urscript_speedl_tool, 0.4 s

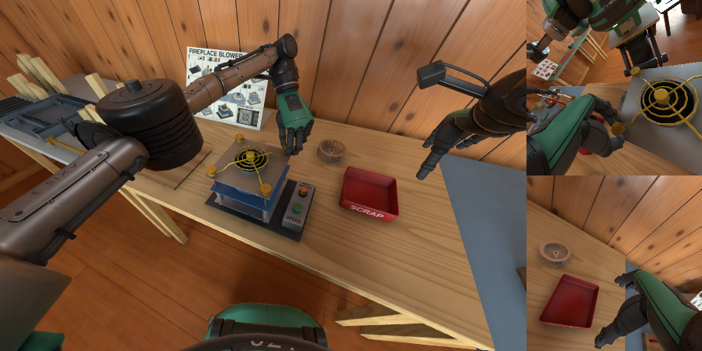R 348 262 275, 0 100 0, 63 0 78, 96, tips 15 -12 123, 21 106 124, 4 106 125, -13 107 122, -28 104 102. L 62 315 379, 0 100 1, -36 0 93, 22, tips 15 -27 124, 24 -65 125, 7 -64 126, -10 -41 66, -21 -39 60. Base. Head 4 41. Camera 482, -1 75 66, 100 1 0

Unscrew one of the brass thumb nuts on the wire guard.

speedl(in_tool([0.000, 0.000, 0.000, 0.00, 0.00, 0.00]), a=5) # right
rq_move(0) # right
set_thumb([0.000, 0.000, 0.000]) # right
set_index([0.000, 0.000, 0.000]) # right
set_middle([0.000, 0.000, 0.000]) # right
set_ring([0.000, 0.000, 0.000]) # right
set_little([0.000, 0.000, 0.000]) # right
speedl(in_tool([-0.001, 0.003, 0.000, -0.02, -0.02, -0.87]), a=5) # left
rq_move(242) # left
set_thumb([0.002, -0.025, -0.006]) # left
set_index([-0.001, 0.012, -0.002]) # left
set_middle([0.002, 0.022, -0.005]) # left
set_ring([0.000, 0.000, -0.007]) # left
set_little([-0.001, 0.000, -0.008]) # left
set_base([0.000, 0.000, 0.000])
set_head([0.00, 0.00])
